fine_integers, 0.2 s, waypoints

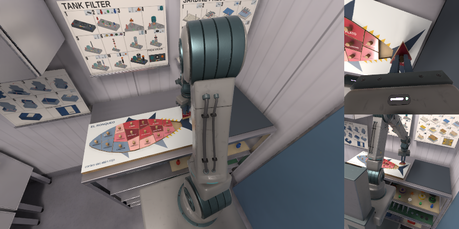R 459 -93 95, 0 -1 -100, 34 -94 1, 12. Base. Head -17 49. Camera -2 127 641, 63 -19 -75, -29 -96 0
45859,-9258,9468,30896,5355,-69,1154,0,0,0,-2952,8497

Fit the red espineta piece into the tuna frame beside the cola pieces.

44120,-4106,7831,29706,10199,-46,0,26,18,-3,-3023,8468
